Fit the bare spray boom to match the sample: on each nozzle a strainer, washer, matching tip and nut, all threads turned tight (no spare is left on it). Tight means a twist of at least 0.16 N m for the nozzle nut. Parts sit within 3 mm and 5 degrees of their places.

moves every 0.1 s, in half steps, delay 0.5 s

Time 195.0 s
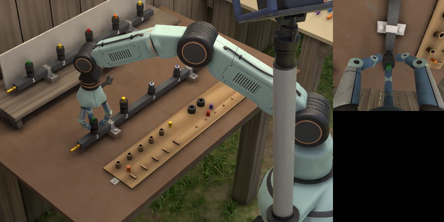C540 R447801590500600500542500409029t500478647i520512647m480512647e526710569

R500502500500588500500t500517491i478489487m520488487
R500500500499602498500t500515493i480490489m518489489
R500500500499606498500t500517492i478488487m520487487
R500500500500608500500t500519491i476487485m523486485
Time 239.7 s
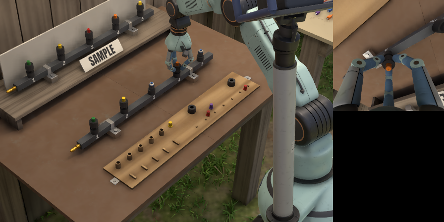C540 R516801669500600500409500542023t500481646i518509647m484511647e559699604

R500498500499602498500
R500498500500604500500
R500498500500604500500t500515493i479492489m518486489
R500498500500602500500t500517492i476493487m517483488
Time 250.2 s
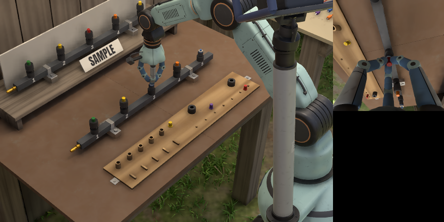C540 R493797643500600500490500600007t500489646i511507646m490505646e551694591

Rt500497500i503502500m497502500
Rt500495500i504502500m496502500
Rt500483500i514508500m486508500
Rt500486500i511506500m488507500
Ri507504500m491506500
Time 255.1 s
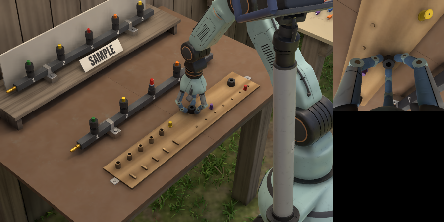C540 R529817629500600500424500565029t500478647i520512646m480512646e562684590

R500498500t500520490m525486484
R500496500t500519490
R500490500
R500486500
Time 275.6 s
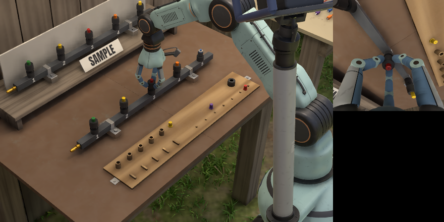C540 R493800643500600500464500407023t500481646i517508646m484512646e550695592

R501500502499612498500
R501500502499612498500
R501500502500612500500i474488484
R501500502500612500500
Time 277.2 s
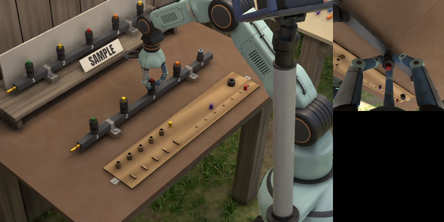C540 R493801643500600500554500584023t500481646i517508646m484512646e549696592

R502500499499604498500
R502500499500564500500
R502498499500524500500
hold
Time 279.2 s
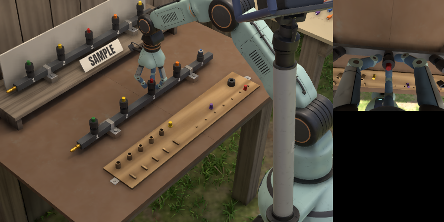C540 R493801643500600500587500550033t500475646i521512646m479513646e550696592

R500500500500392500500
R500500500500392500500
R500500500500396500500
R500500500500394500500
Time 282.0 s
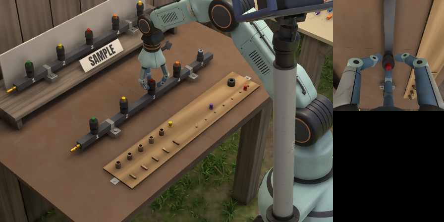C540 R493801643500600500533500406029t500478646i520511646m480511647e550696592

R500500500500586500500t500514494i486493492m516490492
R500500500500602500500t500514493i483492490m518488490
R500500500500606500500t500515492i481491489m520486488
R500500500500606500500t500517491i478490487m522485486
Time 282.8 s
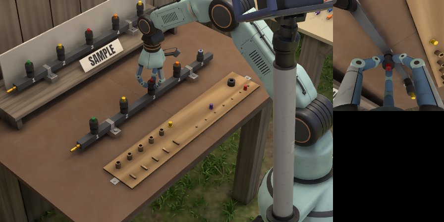C540 R493801643500600500456500410024t500481646i517509646m482512646e550696592

R500498500500606500500
R500498500500610500500i474489484
R501498502500606500500
R501498502498606501500
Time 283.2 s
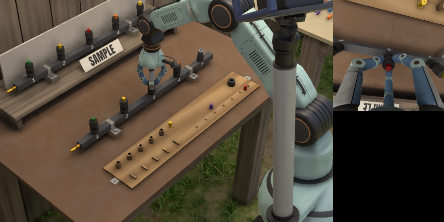C540 R493801643500600500409500459023t500481646i518509646m483511646e549696592

R501498502498608501500
R501498502499608498500i473490484m524482484
R501498502499608498500
R501498502500608500500
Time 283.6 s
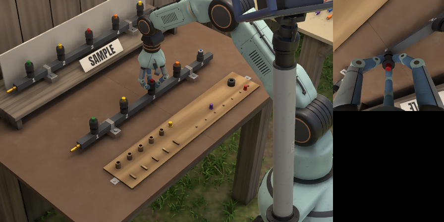C540 R493801643500600501411500546023t500481646i518508646m483511646e549696592

R503498500500610500500
R503498500500608500500
R501498502500606500500i472491484m521481484
R500498500500608500500i470494483m519479484
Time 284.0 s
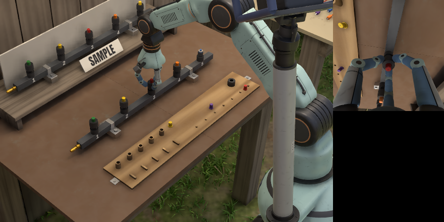C540 R493801643500600500470500595023t500481646i517509646m483511646e549696592

R500498500500602500500i469497483m517477485
R501498502500566500500m516475485
R503498500500526500500i470502485m514471484
Rt501519490i471505486m513469484
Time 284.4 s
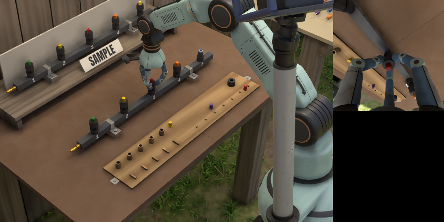C540 R493801643500600500548500588023t500481646i520505645m487514645e549696592

hold
Rt501515493i477503490m512475488
Rt500505498i493500497m505493497
Rt500499500i501500500m499501500
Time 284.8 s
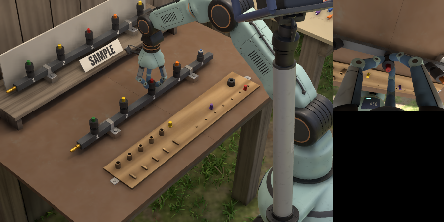C540 R493801643500600500583500555022t500481645i518501644m489517645e549696592

Rt500497500i502502500m497501500
Ri501503500m496501500
hold
hold
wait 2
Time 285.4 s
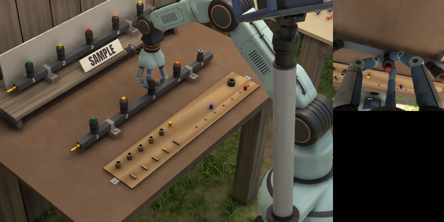C540 R493801643500600500583500555027t500478646i521500645m488518645e549696592

R500492500
R500484500
R500472500
R502462499500498500500
R505462490500486500500i500503501m497498501
R510470481500472500500t500499500i501506501m495496501
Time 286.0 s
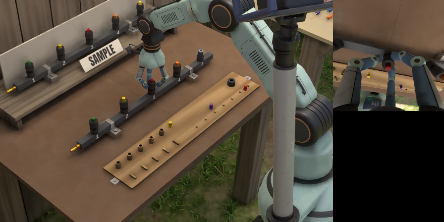C540 R493801643500600500584500555030t500477646i522502645m485519645e550695592

R518482463500466500500i501507501m495495501
R528494447500464500500t500498501i501506501m496496501
R537508430500466500500i500504501m497498501
R542520421499466498500
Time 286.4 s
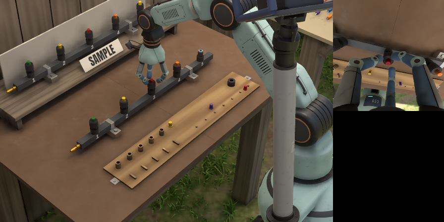C540 R493795643500600500583500555029t500477646i521503645m485519645e551693591

R543528419499466498500
R540534422499466498500
R534542433500466500500
R529548448500466500500
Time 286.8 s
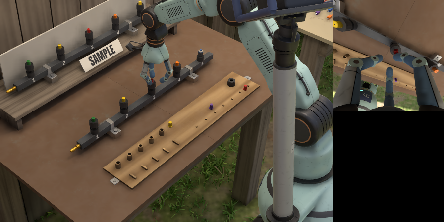C540 R498791633500600501566500575032t500476646i522510646m480513646e557684584

R519550464499468498500
R510546481499472498500
R503534492498484501500
R502522499498494501500
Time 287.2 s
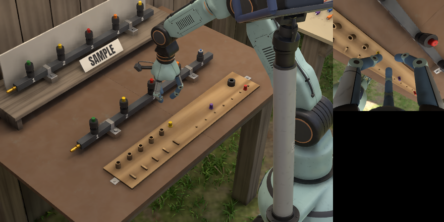C540 R507798616500600500544500590033t500475647i522512646m479513647e560678577

R500510500
R500504500
R500502500
hold
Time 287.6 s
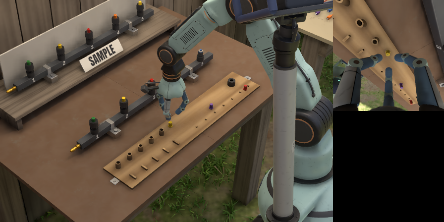C540 R510808609500600500523500597033t500475647i522512646m479513647e558680578

hold
R500508500t500505500i496498500m504497500
R500518500t500505498i494497498m507495497
R498528501t500504500i496498500m503497500
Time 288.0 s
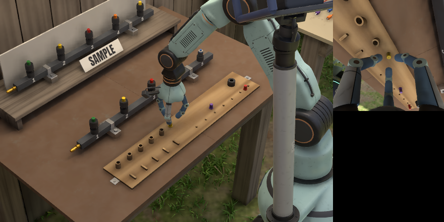C540 R510810609500600500522500597033t500475647i522512646m479513647e557681578

R498532501t500506498i493496497m507495497
R500524500t500511495i486492493m514492493
R500516500t500502499i497498499m503498499
Rt500496502i505503503m495503503
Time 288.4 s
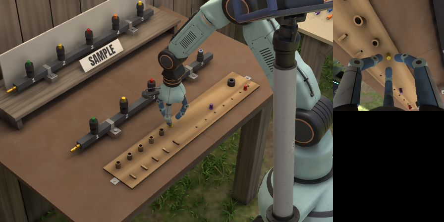C540 R510812609500600500522500597030t500477647i520511646m480512647e557681579

Rt500493504i508505505m491505505
Ri506504503m494504503
Rt500499501i502501501
Rt500506500i495497500m505497500
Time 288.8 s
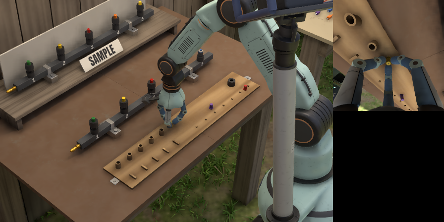C540 R510817609500600500522500597009t500486643i511506643m490505643e554685581

hold
Rt500506499m506497499
Rt500506499i495497499m506497499
Rt500505500i495497500m505497500
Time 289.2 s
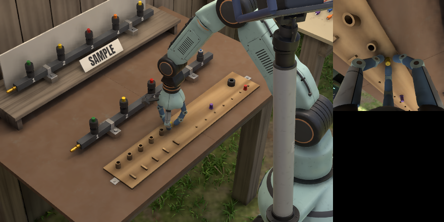C540 R510818609500600500522500597025t500479647i518510647m482510647e553685581

Rt500504500i495497500m504497500
Rt500502499i496498498m504498498
Rt500506496i491495494m509495494
Rt500510493i486492490m514492490
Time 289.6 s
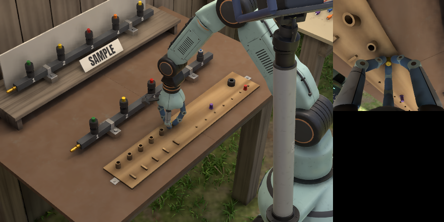C540 R510818609500600500522500597011t500487646i513507647m488507647e553685581

Rt500510494
Rm513493492
R500498500i487493492
R500494500
R500488500
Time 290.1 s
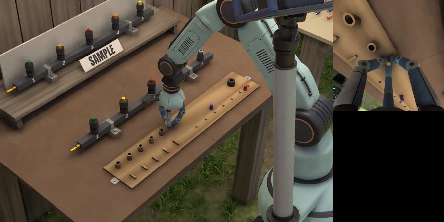C540 R510818609500600500522500597008t500488647i511506647m490506647e553685581

R503482503500498500500
R506476516500486500500
R511472533500472500500
R519468558500466500500
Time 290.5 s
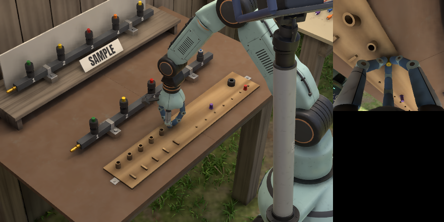C540 R510818609500600500522500597007t500489646i511506646m490505646e553685581

R525466580502466499500
R529466594502466499500
R532468600500464500500
R533468601500464500500
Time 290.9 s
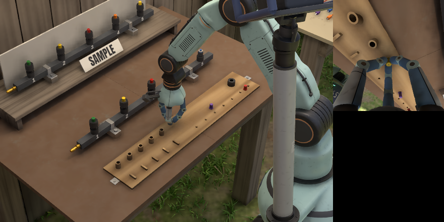C540 R511813612500600500515500599007t500489646i511506646m490505646e556683581

R533470601500466500500
R533472601502466499500
R533474601503466500500
R533472601503464500500
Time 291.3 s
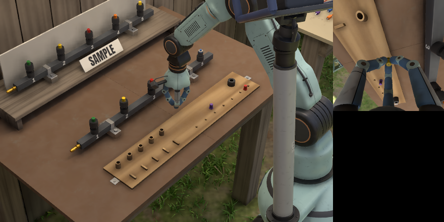C540 R516807626500600500493500600007t500489646i511506646m490505646e560682584

R532472600500464500500
R532474603500464500500
R532476600503466500500
R531476596503466500500
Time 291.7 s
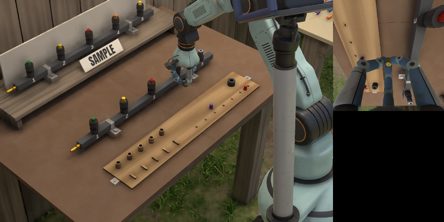C540 R523800648500600499467501595007t500489646i511506646m490505646e564685593

R530478588502466499500
R525486577502466499500
R520492562500468500500
R513498539501480502500
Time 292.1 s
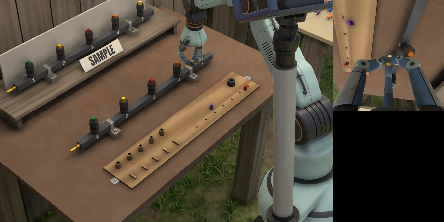C540 R531794673500600499441500581007t500489646i511506646m490505646e568694605

R507504523
R502506509
R500504503i488492492
hold
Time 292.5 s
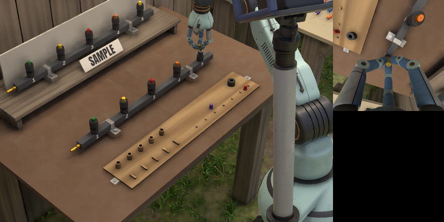C540 R537790689500600500425500566007t500489646i511506646m490505646e569701613

hold
hold
R500502500
hold
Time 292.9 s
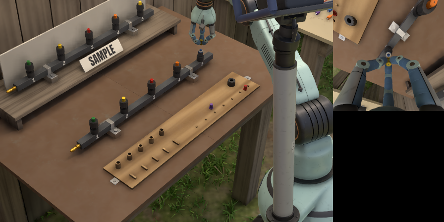C540 R539790695500600500419500559007t500489646i511506646m490505646e570706617

hold
hold
R500508500
R500518500
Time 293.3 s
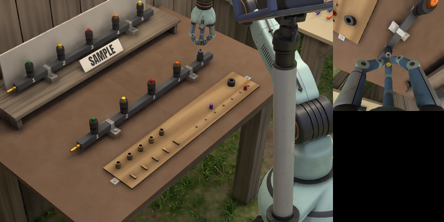C540 R539790695500600500419500559007t500489646i511505646m490505646e570706617

R500526500
R500528500
R500524500
R500516500
R500508500
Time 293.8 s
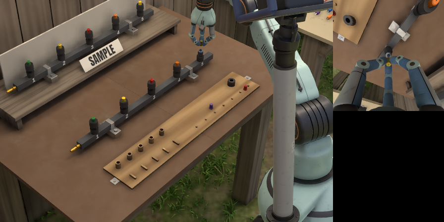C540 R539792695500600500419500559007t500489646i511505646m490505646e570707617

hold
hold
hold
Rt500508496i489494494m510494494
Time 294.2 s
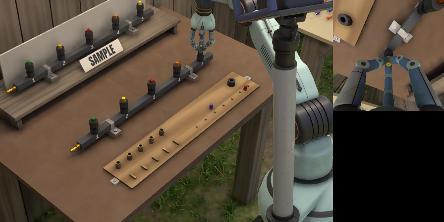C540 R539797695500600500419500559007t500489646i511505646m490505646e569709618

Rt500503499i495497498m504498498
Rt500499500i501500500m499500500
Rt500497500i502501500m498501500
Rt500495500i504502500m496502500
Rt500485500i513508500m486508500
hold
Rt500491500i509506500m490506500
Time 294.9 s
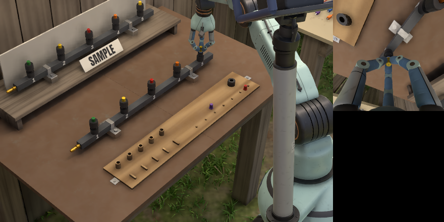C540 R539797695500600500419500559009t500488646i511506647m490506646e569709618

Ri503502500m496502500
hold
hold
R500494500
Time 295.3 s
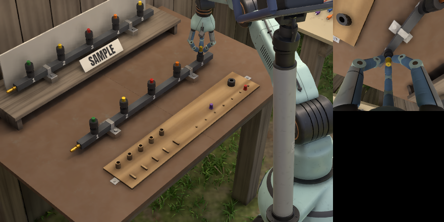C540 R539798695500600500419500559031t500475646i521511647m480511646e569709618

R500488500
R503478497500488500500
R508472493500474500500
R518476484500466500500
R530484474500466500500
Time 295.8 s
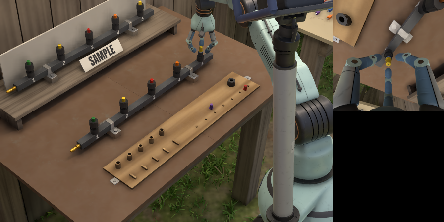C540 R539797695500600500419500559039t500473646i524514647m476513646e569709618

R545502460500466500500
R557522450500466500500
R565536443500464500500
R568542441500464497500
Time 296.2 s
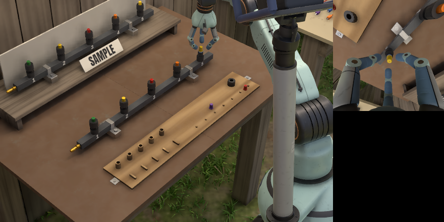C540 R541792694500600500411500545039t500473646i524514647m476513646e571704616

R563542445500466497500
R559540449499466498500
R550536456500466500500
R536532468500470500500
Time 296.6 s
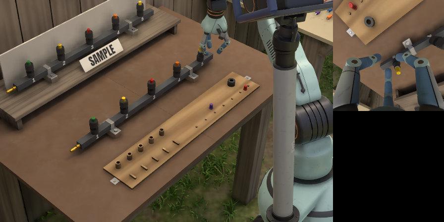C540 R552796683499600500402499520039t500473646i524514647m476513646e576693609

R523526480499480498500
R512518489
R505510496
R502506499
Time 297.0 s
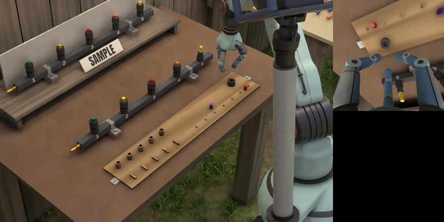C540 R564804673500600500400500498039t500473646i524514647m476513646e579689606

hold
hold
hold
R500510500
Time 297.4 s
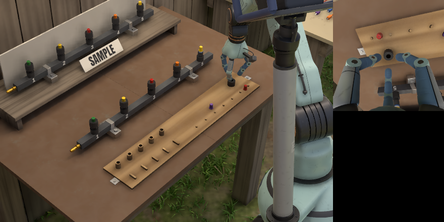C540 R568808669500600500401500486039t500473646i524514647m476513646e581688606

R500522500
R500532500
R500534500
R500528500
R500520500
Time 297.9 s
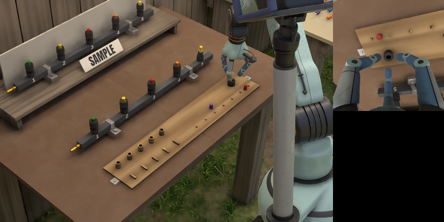C540 R568809669500600500401500486039t500473646i524514647m476513646e580688606

hold
hold
hold
Rt500504500i496498500m504498500
